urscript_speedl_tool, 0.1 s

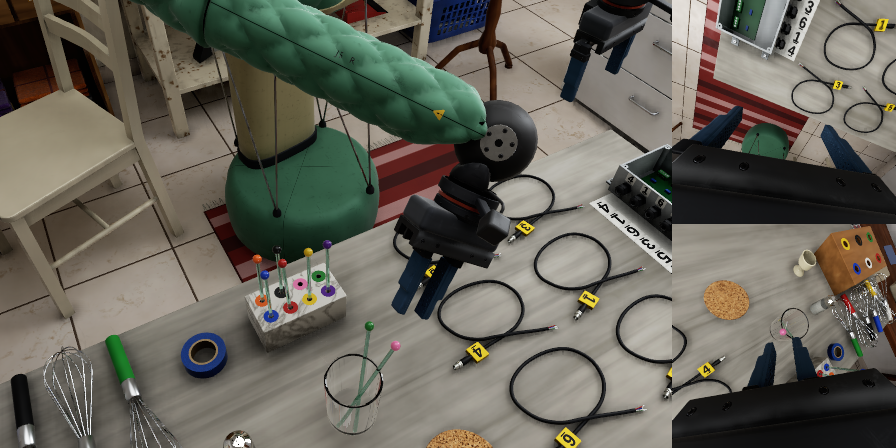R 91 569 391, -39 77 -50, -85 -52 -13, 24. L 405 525 791, 0 100 0, -78 0 -63, 110. Camera 739, 0 74 67, 100 0 0

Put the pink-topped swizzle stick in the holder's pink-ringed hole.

speedl(in_tool([0.000, 0.007, 0.006, 0.00, 0.00, 0.00]), a=5) # right
rq_move(199) # right
speedl(in_tool([-0.004, 0.015, 0.002, 0.00, 0.00, 0.00]), a=5) # left
rq_move(0) # left
